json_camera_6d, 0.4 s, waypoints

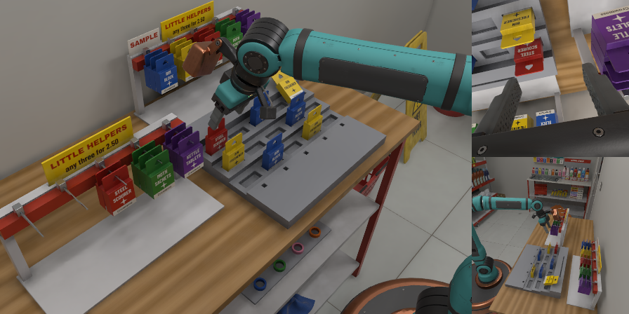R -20 -91 1027, -32 47 82, -69 48 -54, 69. Camera 854, 2 -74 -68
{"arm": {"position": [-0.020, -0.091, 1.027], "rotation": [0.649, 0.741, -0.173, -0.690, 0.478, -0.543], "gripper": 0.069}}

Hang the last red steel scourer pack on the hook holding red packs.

{"arm": {"position": [-0.029, -0.075, 1.144], "rotation": [0.645, 0.745, -0.169, -0.692, 0.476, -0.542], "gripper": 0.069}}
